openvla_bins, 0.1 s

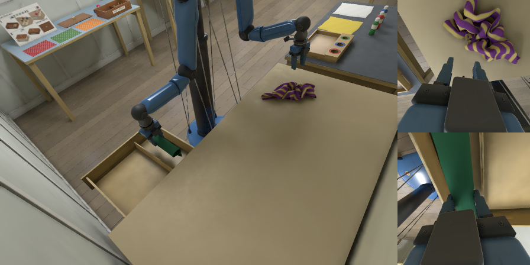R -217 38 1184, 22 57 79, -62 71 -34, 47. L 560 -381 1270, 21 70 68, -89 42 -16, 48. Base. Camera 1698, -13 -66 -74

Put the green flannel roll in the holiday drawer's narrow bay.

128 128 128 128 128 128 121 128 128 128 128 128 128 131 128 128 128
